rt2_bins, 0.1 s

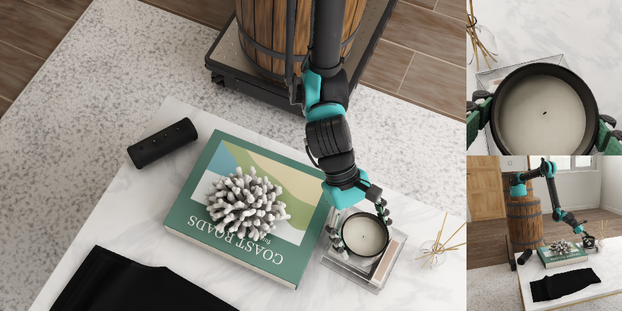R 853 428 90, 38 57 -73, 83 -56 0, 97. Camera 1230 372 1166, -36 -24 -90, -45 89 -5

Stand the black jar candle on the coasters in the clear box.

0 128 128 128 128 128 128 3
